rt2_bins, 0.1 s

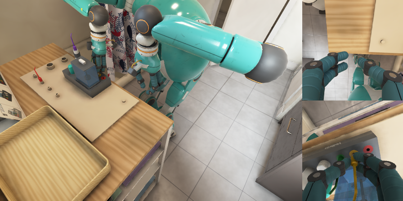R 431 -33 927, 23 -1 -97, 8 100 1, 3, tips 0 -11 145, 12 9 146, -12 9 146. L 374 263 1015, -1 0 -100, 22 -98 0, 17, tips 0 18 146, 12 -16 147, -12 -16 146. Base. Camera 646 604 1451, -43 -49 -76, -78 62 4

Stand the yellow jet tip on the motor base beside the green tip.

0 128 128 127 128 128 128 255 128 128 128 128 128 128 128 128 128 128 128 128 128 128 128 220 128 128 128 128 128 128 128 128 128 128 128 128
